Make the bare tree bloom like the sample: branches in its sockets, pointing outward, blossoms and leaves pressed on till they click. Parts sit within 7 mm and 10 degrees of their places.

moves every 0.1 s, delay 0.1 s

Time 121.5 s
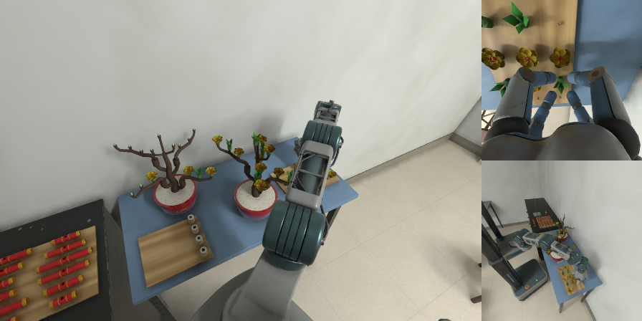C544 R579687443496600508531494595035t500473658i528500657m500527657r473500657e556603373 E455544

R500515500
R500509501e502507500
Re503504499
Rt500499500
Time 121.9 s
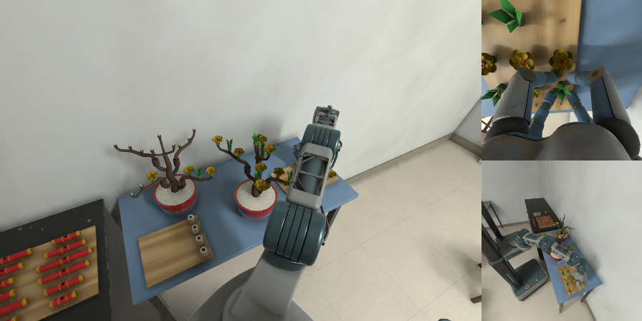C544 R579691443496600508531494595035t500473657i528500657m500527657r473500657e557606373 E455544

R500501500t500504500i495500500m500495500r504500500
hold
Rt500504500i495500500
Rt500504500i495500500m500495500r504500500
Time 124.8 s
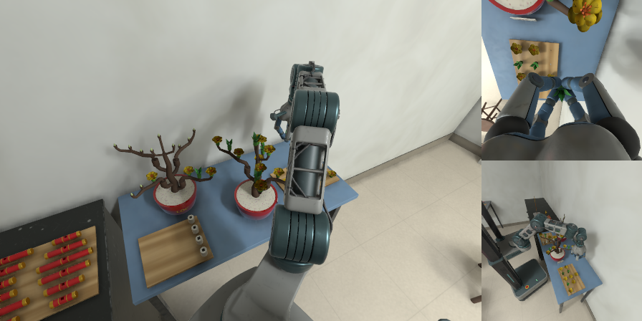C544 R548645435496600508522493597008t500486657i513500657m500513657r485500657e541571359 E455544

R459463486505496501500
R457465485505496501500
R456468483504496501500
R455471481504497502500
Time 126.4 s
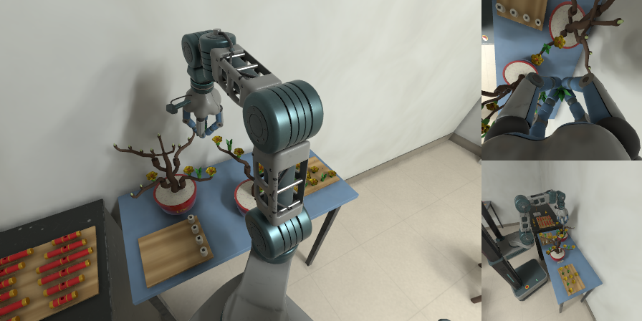C544 R470612396488598515503485599008t500486657i513500657m500513657r485500657e516553326 E455544

R452510471496497499500t500507496i489499494r511499494
R452512472496497498500
R453515472496497497500
R453518472497497497500
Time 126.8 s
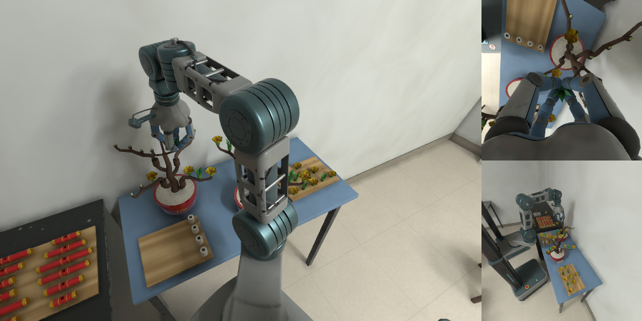C544 R450616384490599509498490600008t500486657i513500657m500513657r486500656e507553327 E455544

R454520473498497498500t500506497i490499495m500490495r508499495
R457521475499497499500t500505498i492499496m500492496r507499496
R465523481i492499496m500491496r507499496
R474522488500499500500i492499496r508499496e483505505
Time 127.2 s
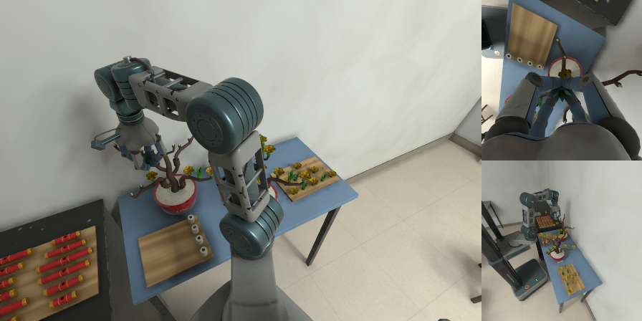C544 R430624372494600506494494600008t500486657i513500657m500513657r485500656e494554329 E455544

R486514494t500506497i490499495m500490495r509499496
Rt500507497i489499495m500489494r510499495
Rt500508496i488499494m500488493r511499494
Ri488499494m500488494r511499494
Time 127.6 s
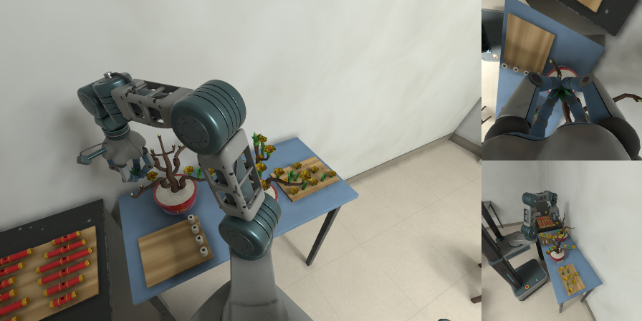C544 R423631369494600506493494600008t500486657i513500657m500513658r485500656e489555330 E455544

Ri488499494r511499494
Ri488499494r510499495
Rt500506497i490499495m500490495r509499496
Rt500505498i492499496m500492496r507499497
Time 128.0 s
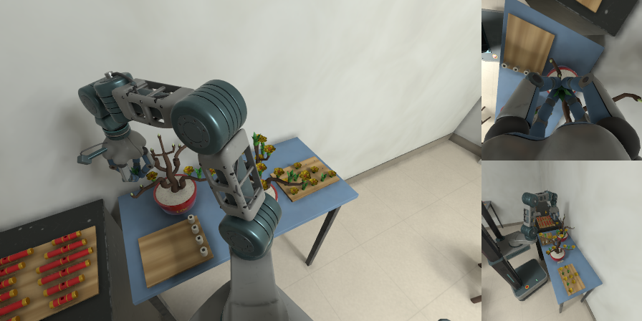C544 R423630369494600506493494600008t500487657i513500657m500513657r485500656e489555330 E455544

R501500500i492499496r507499497
Ri492499496r507499496
Ri492499496r507499496
hold
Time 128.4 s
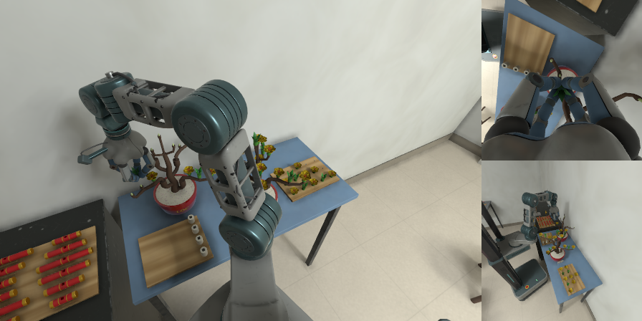C544 R423630369494600506493494600008t500486657i513500657m500513657r485500656e489555330 E455544

R500502500
R500507500
R499512500
R499513500
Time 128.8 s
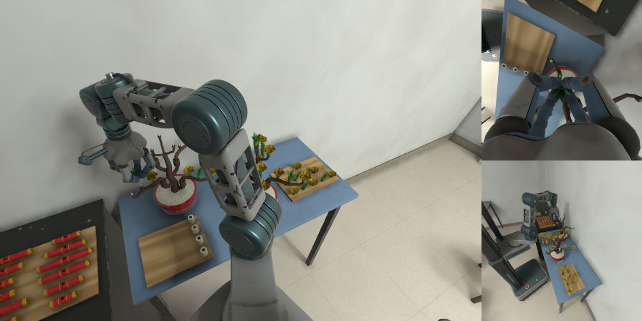C544 R423632369494600506493494600008t500486657i513500658m500513657r485500656e489555330 E455544

R500513499
R500513499
R500513500
R500511500
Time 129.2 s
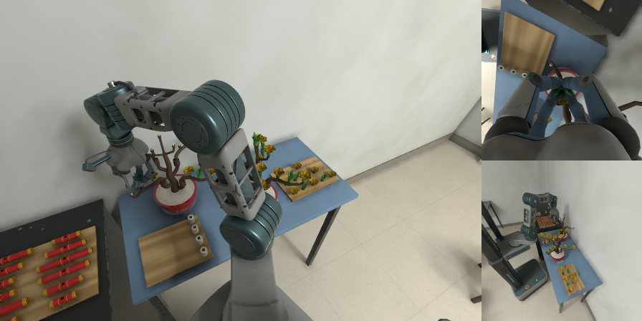C544 R423637369494600506493494600008t500486657i513500658m500513657r485500656e488556331 E455544

R500508500
hold
hold
Rt500507496i490499495m500490495r508499496
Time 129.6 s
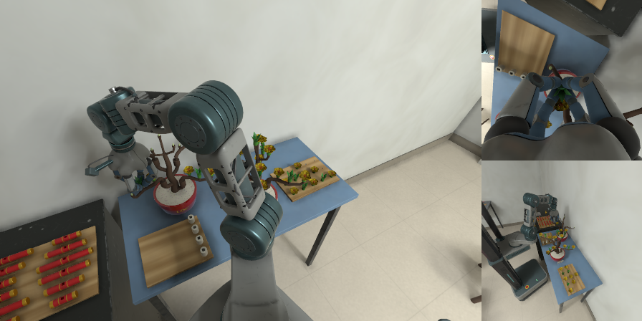C544 R423641369494600506493494600009t500486657i513500658m500514658r485500656e488556331 E455544

Ri490499495r509499496
R501502500t500508496i488499494m500488494r511499495
R501504500i488499494r511499495
R500506501i488499494r510499495
R500508501i488499494r510499495
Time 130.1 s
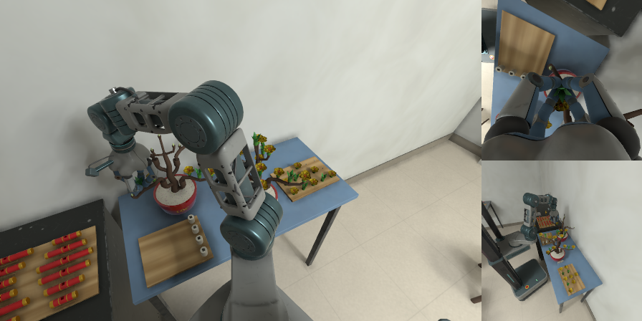C544 R423641369494600506493494600009t500486657i513500658m500513658r485500656e488556331 E455544

R501508501500500500500i488499494r510499495
Ri488499494r510499495
R501503502i488499494r510499496
R502495503i488498494r509499496
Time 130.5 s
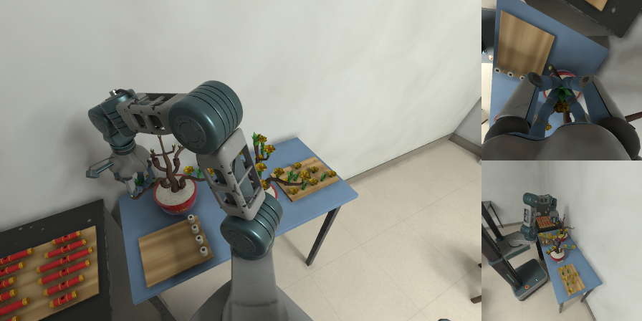C544 R423642369493600506492494600008t500486657i513500658m500513657r486500656e487556332 E455544

R502493502i488498494r510498496
R501495501i488498494r510498495
Ri488498494r511498494
Ri488498494r511498494
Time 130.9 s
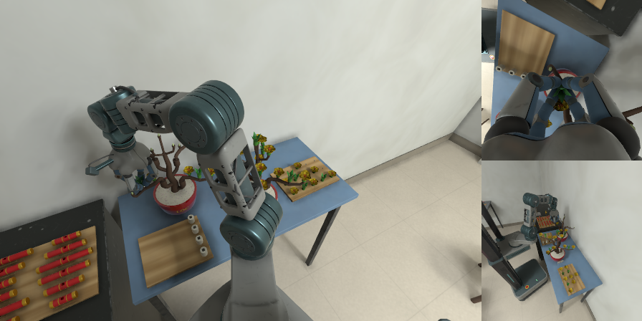C544 R423640369493600506493494600009t500486657i513500658m500514658r485500657e488556331 E455544

Ri488498494r511498494
Ri488498494r511498494
Ri488498494r511498494
R499500499i488498494r511498495
Ri488498494r511498495
Ri488498494r511498495
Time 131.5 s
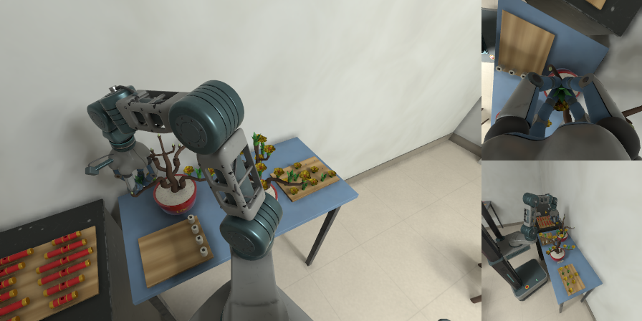C544 R423640369493600506493494600009t500486657i513500658m500514658r485500657e488556331 E455544

Ri488498494r511498494
Ri488498494r511498494
Ri488498494r511498494
R500502500t500507496i490498495m501491496r509498495
R500503500t500505498i494499497m500495498r505499497
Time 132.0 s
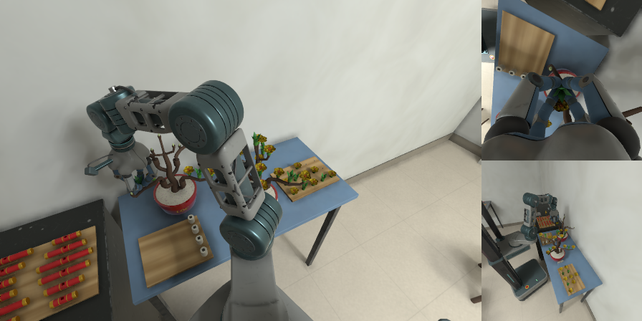C544 R423640369493600506493494600009t500486657i513500658m500514658r485500657e488556331 E455544

Rt500502499i498500499m500498499r502500499
R500501500t500499500i501500500m500501500r499500500
Rt500497500i503500500m500503500r497500500
Rt500495500i505500500m500505500r495500500
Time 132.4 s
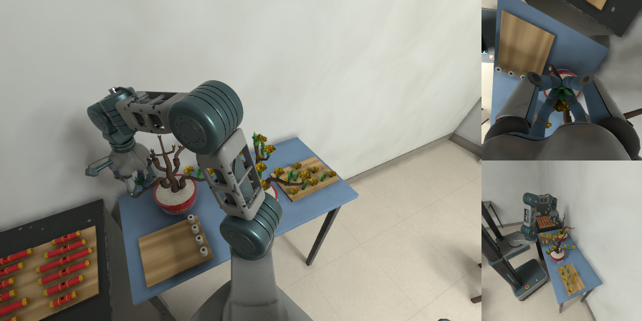C544 R423641369493600506493494600012t500484657i515500658m500515658r483500657e488556331 E455544

hold
Ri504500499m500504499r499500500
hold
R500499500r500500501
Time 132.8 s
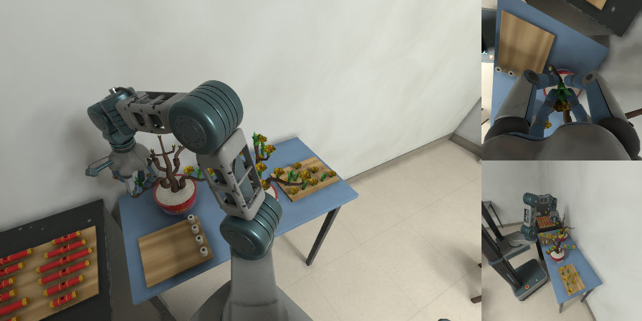C544 R423641369494600506493494600021t500480657i520500657m500520658r480500657e488556331 E455544

R500493500i501500500
R500486500
R500483500
R500484500
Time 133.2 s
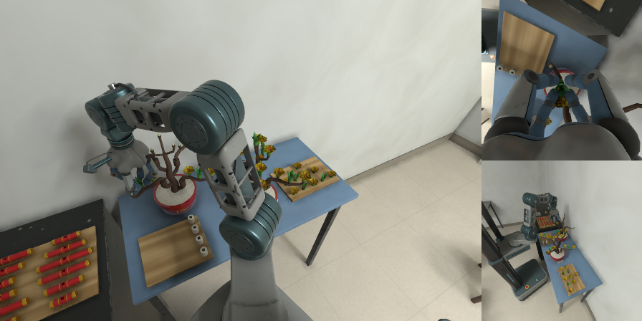C544 R423637369493600506493494600022t500480657i520500657m500521657r480500658e488556331 E455544

R502485500
R507484500
R515480502
R524476506499502500500t500499500r499500499
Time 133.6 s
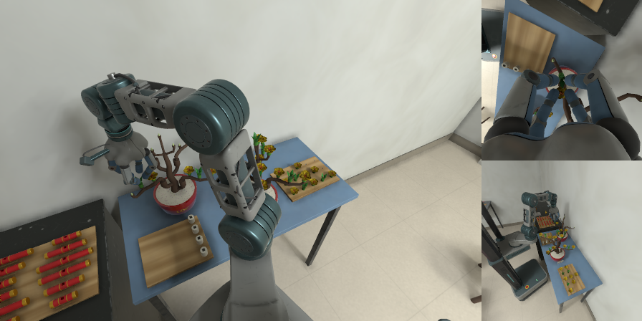C544 R425630369493600506493494600022t500480657i520500657m500521657r480500658e490555329 E455544

R534474511
R542473515500502501500t500499500i501500500m500501500r499500500
R547475519502503502500
R549478522503503503500t500499500i502500500m500501500r499500500
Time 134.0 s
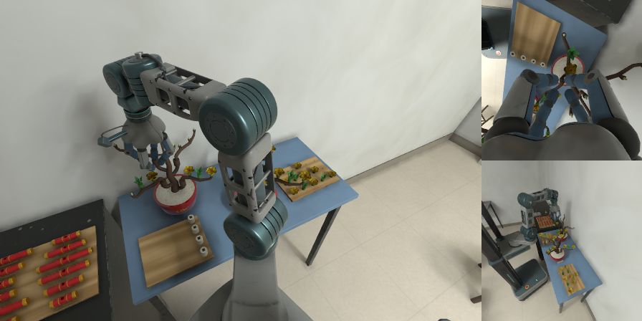C544 R440619374492599506496494600023t500479657i521500657m500521657r479500657e501553327 E455544

R549484525503503502500r499500500
R549489528503504501500t500499500m500501500
R548493531503504500500r499500500e521501499
R547495533503503500500t500499500i501500500m500501500r499500500
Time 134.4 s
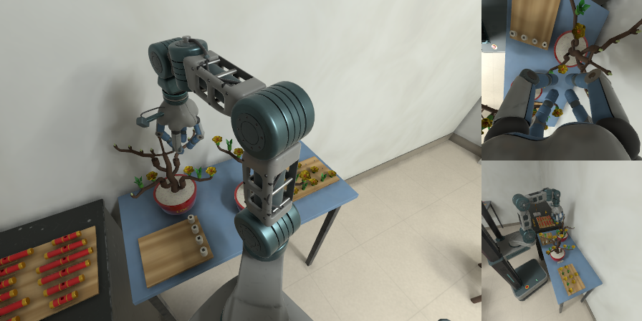C544 R461613385489599511501489599025t500478657i522500657m500522657r478500657e513552323 E455544

R546497534503503500500m500501500r499500500
R545499535503504499500t500499500i501500500m500502500r498500500
R544501535504504499500t500499500i501500500r499500500
R545503535504504499500t500498500i501500500r499500500
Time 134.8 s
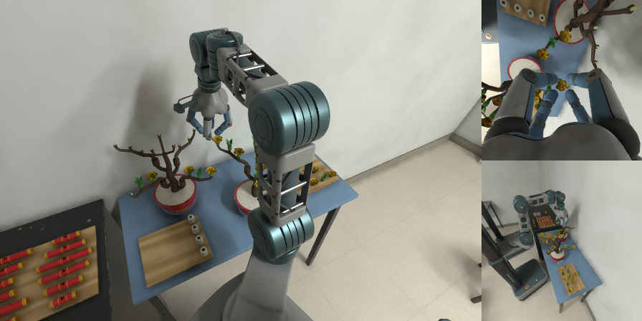C544 R480612399490598516506485599028t500477657i523500657m500524657r476500657e519553325 E455544

R545503536504504499500t500499500i501500500r499500500
R544505536504505499500t500499500i502500500m500501500
R544508535504505499500i501500500r499500500
R545511534504504498500t500499500i502500500m500501500r499500500
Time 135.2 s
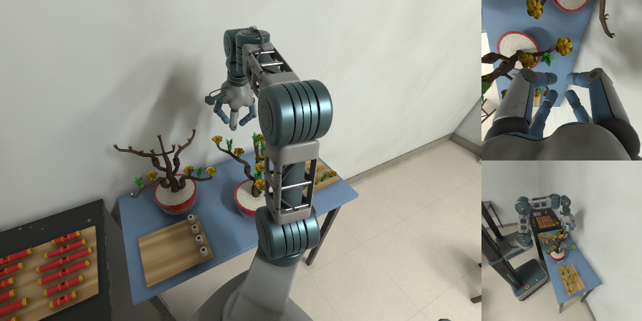C544 R500614414492597521512480597030t500475657i525500657m500525657r475500657e523554330 E455544

R545514532503504498500t500499500i501500500m500501500r499500500
R544518530502504498500t500499500i501500500m500502500r498500500e513508520
R544522527501504498500t500499500m500501500
R545526524500504498500t500499500i501500500m500501500
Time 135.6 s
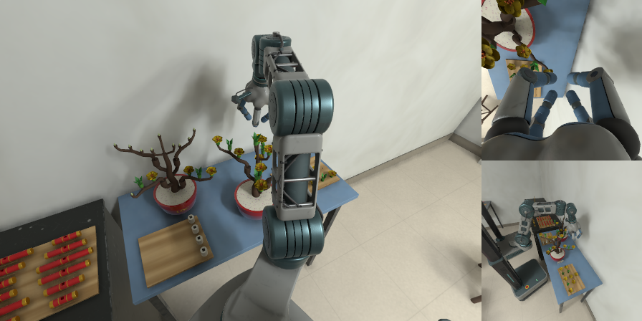C544 R519620427496597524517477596033t500474657i526500657m500526657r474500657e527557338 E455544

R543531520498504498500t500499500m500501500
R541535517496504498500t500499500i502500500r499500500
R539539513493504498500t500499500i501500500m500501500
R537542509492504499500t500499500i501500500m500501500r499500500
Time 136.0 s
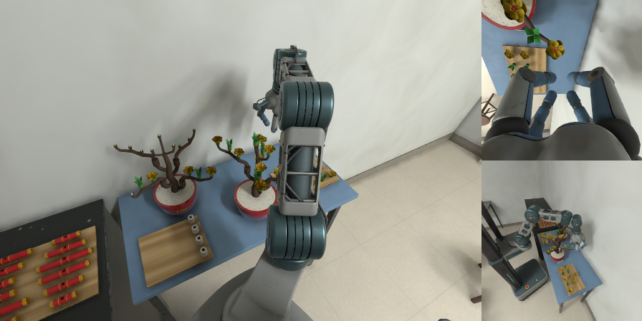C544 R537634435500598519522481596035t500473658i527500657m500527657r473500658e532562349 E455544

R534545505491503500500t500499500
R534546502490503500500t500499500i501500500m500501500r499500500
R532547501491503500500
R531548501493503500500t500499500i501500500m500501500r499500500
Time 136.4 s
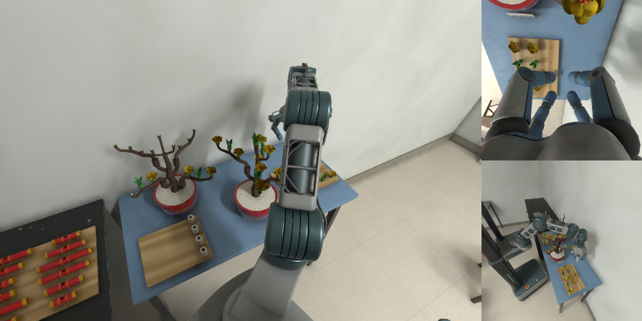C544 R552653437500600505526495596037t500472658i528500657m500528657r472500658e538573362 E455544

R530548500496503500500
R528547500499503500500e519527510
R522541500
R516534499
